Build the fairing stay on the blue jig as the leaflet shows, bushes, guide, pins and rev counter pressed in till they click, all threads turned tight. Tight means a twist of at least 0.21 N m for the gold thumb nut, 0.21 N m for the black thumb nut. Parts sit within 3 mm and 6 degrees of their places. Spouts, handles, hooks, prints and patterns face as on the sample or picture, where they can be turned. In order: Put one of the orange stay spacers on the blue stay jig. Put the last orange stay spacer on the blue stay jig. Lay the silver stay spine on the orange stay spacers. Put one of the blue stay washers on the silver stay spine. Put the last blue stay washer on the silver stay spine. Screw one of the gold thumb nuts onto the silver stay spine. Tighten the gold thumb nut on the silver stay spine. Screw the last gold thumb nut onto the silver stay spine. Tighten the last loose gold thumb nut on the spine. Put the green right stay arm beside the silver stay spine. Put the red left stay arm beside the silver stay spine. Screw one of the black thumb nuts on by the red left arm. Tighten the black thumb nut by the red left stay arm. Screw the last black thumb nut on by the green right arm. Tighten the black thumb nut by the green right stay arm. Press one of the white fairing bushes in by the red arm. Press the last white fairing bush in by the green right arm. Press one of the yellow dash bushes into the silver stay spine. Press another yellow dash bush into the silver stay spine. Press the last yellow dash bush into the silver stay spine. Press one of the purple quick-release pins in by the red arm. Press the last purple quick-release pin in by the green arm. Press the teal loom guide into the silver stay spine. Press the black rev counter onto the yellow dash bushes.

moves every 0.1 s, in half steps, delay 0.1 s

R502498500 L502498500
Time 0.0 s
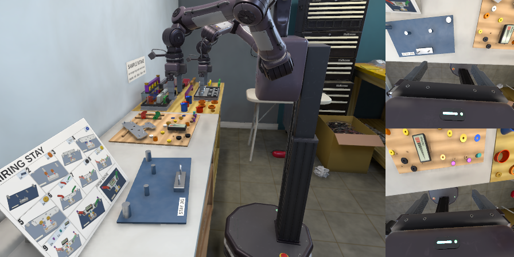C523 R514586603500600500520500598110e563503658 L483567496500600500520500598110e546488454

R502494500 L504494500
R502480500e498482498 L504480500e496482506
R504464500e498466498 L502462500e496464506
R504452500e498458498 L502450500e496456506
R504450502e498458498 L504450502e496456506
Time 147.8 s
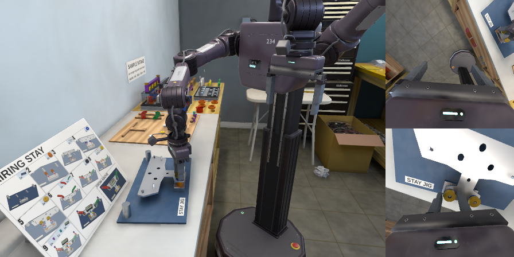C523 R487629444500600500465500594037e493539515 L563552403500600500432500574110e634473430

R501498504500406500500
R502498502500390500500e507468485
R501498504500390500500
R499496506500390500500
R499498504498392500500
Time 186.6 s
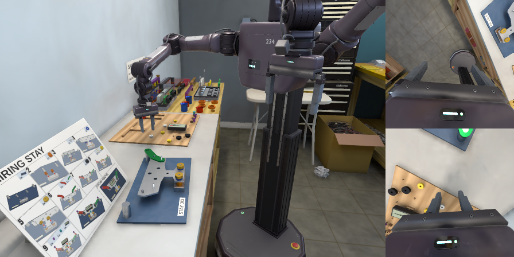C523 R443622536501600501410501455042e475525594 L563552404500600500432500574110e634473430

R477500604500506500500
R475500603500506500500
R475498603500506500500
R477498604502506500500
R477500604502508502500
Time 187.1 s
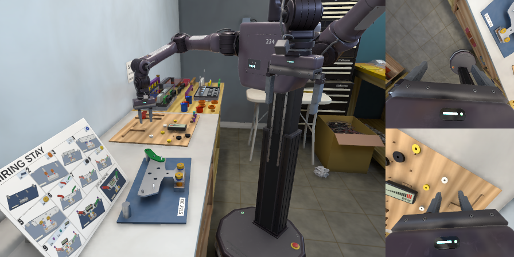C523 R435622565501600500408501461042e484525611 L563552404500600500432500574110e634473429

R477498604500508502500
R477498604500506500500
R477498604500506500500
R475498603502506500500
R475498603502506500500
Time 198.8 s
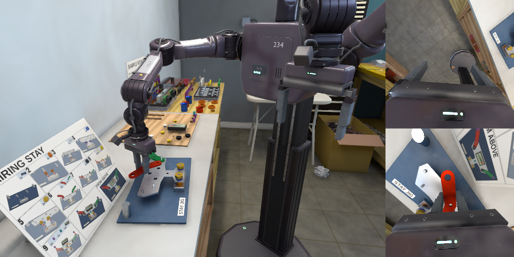C523 R454623441500600500418500558029e471526512 L560552366500600500432500573110e631473396

B535532500
B529527500
B522521500
B514514500
B506506500
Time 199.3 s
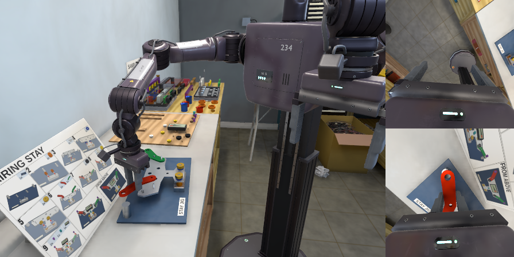C523 R452624418500600500418500558029e469526488 L559552343500600501432500573110e630473372

hold
hold
hold
hold
hold
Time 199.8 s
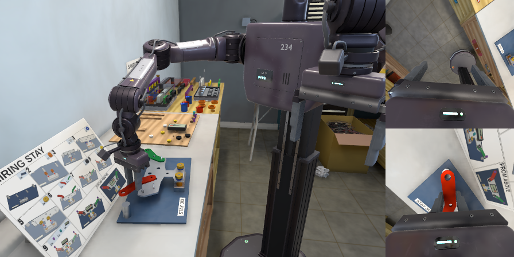C523 R452623419500600500418500558029e468526486 L559551344500600500432500574110e630473370

hold
hold
hold
hold
hold
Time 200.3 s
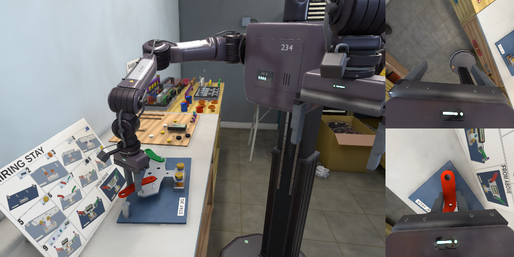C523 R452623418500600500418500558029e469526485 L559552343500600500432500574110e630473370

hold
hold
hold
hold
hold
hold
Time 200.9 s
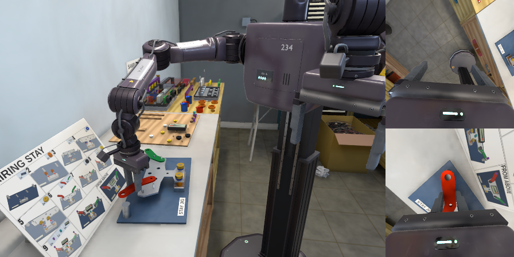C523 R452623418500600500418500558029e469526485 L559552343500600500432500574110e630473370

hold
hold
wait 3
R504500503
R504504503
R506508503
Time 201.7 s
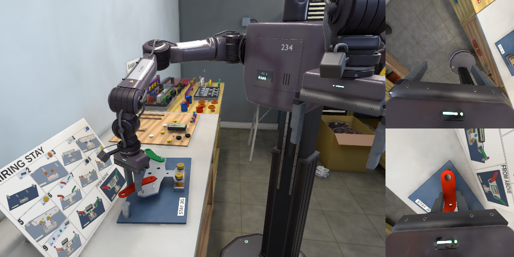C523 R452624418500600500418500558029e469526485 L559552343500600500432500574110e630473370

R506508503
R506508503
R506508503
R503508505
R501508504
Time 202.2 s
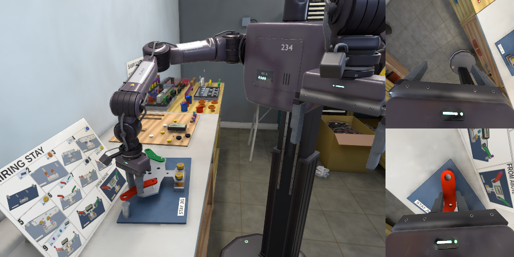C523 R453626418500600500418500558029e469528485 L559552343500600500432500574110e630473370

R502508502
R502508502
R502508502
R502510502498498500500
R502510502
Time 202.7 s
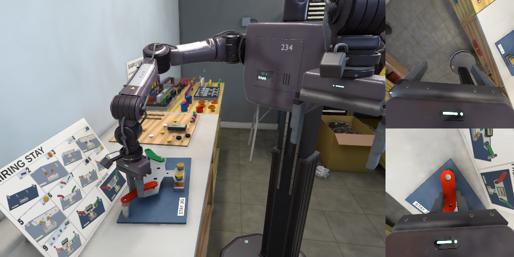C523 R453629418500600500418500557029e469529485 L559552343500600500432500574110e630473370

R502508502
R502506502500502500500
R502508502
R502508502
R502508502498500500500
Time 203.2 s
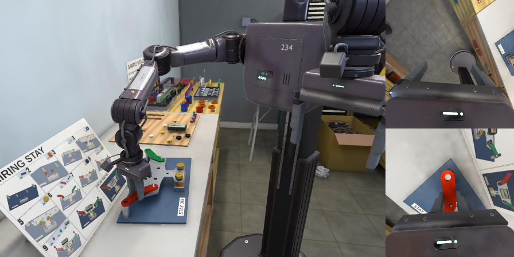C523 R453632418501600499418501558029e469531485 L559552343500600500432500574110e630473370

R502506502
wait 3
R502500502
R502500502500500500510
hold
hold
